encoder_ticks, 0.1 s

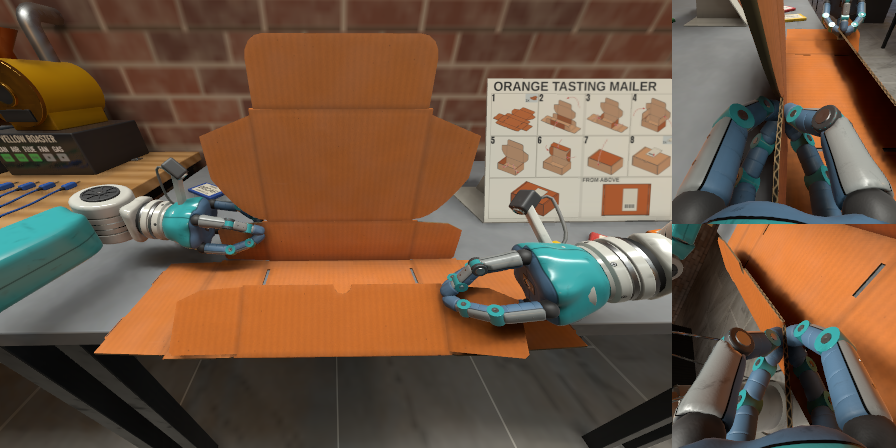R joints 19 60 -48 116 109 -32 118, 343 -137 829, 13 89 -43, -14 -42 -90, 1, tips 0 -6 122, 8 0 122, 0 8 122, -6 0 122. L joints 22 24 -15 77 109 -75 50, 457 125 842, 1 -99 -16, -70 -12 70, 0, tips 0 5 123, 8 0 123, 0 -8 121, -6 0 123. Torso joints 432. Base. Head 0 33. Camera 166 1 1045, 84 0 -54, 0 -100 0
2261,2729,1503,3373,3283,1687,3387,1,0,-6,122,8,0,122,0,8,122,-6,0,122,2303,2325,1880,2929,3285,1191,2614,0,0,5,123,8,0,123,0,-8,121,-6,0,123,432,0,0,2048,2049,2422

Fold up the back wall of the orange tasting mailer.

2153,2651,1628,3332,3366,1577,3100,0,0,19,102,-25,0,92,0,-26,89,27,0,91,2303,2326,1879,2930,3283,1191,2615,0,0,-23,99,-28,2,89,-1,20,99,28,2,89,431,0,0,2048,2047,2422
